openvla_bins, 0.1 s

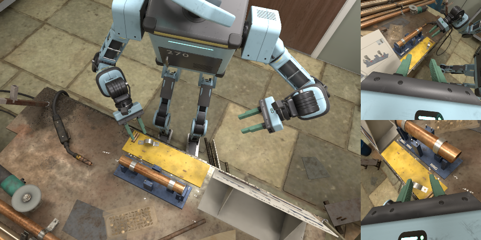R -175 57 1167, 35 87 35, -86 44 -25, 43. L 222 13 989, -87 31 39, -8 -86 51, 47. Base. Camera 1148, 8 -52 -85

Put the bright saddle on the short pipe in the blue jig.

133 127 129 134 134 147 110 128 128 128 128 128 128 109 128 128 128
